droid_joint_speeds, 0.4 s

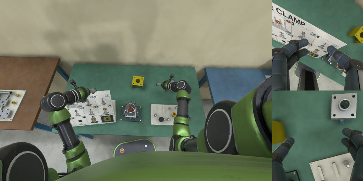R joints 24 -7 95 49 -68 74, 512 -314 137, 41 -9 -91, -44 -89 -11, 102, tips 0 -60 146, 12 59 147, -12 59 147. L joints 12 -14 136 45 -92 103, 443 203 341, 40 -2 -92, 29 -95 14, 39, tips 0 29 146, 12 -27 146, -12 -28 146. Torso joints 816. Base. Camera 94 -12 1001, 44 -8 -89, -19 -98 0

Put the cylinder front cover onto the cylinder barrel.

[0.22, 0.45, -0.80, -0.02, 0.22, -0.33, 0.19, 0.000, 0.000, 0.000, 0.000, 0.000, 0.000, 0.000, 0.000, 0.000, 0.00, 0.00, 0.00, 0.00, 0.00, 0.00, 0.68, 0.000, 0.000, 0.000, 0.000, 0.000, 0.000, 0.000, 0.000, 0.000, 0.000, 0.000, 0.000, 0.000]
